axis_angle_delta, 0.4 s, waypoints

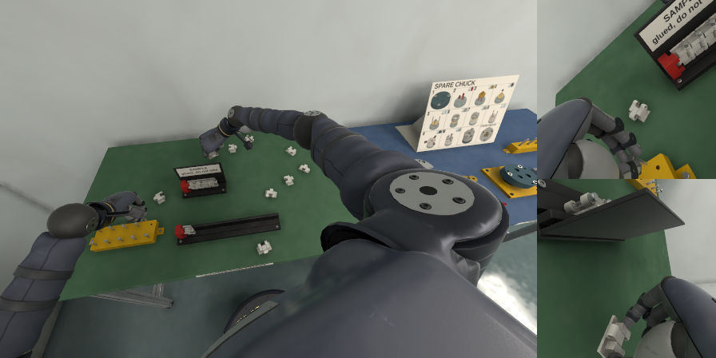R 710 -224 48, 50 2 -86, -4 100 0, 16, tips 15 24 124, 15 66 125, 7 44 64, -10 42 57, -22 41 52. L 569 93 91, 3 3 -100, -87 49 -2, 0, tips 15 -38 124, 24 -54 125, 6 -52 126, -10 -41 60, -22 -40 55. Base. Head -39 54. Camera 107 -46 651, 46 -37 -81, -63 -78 0

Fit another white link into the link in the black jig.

right position: -2.4 -0.4 5.2; rotation: 0.03 0.12 -0.99 6.2; gripper: 0.2; thumb: 0.1 1.0 -0.2; index: 0.2 -0.9 -0.3; middle: 0.0 0.0 -0.1; ring: -0.1 0.1 0.0; little: 0.0 0.1 -0.1
left position: 0.0 0.0 0.0; gripper: 0.1; thumb: 0.0 -0.5 -0.2; index: -0.1 0.4 -0.1; middle: 0.0 0.1 0.0; ring: 0.0 0.0 0.0; little: 0.1 0.0 0.0
head: 0.1 0.0
